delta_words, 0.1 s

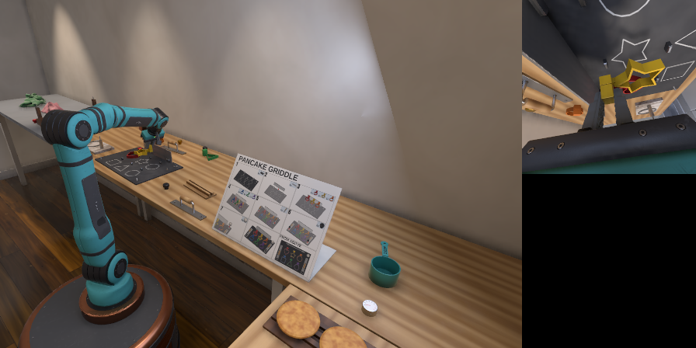R -601 607 1591, -42 81 40, -68 0 -73, 17. Base. Camera 695, 1 43 90, 100 -3 0

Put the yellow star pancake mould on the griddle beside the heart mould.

R left 5 down 23 away 1 ccw 2 close 17 B500500500
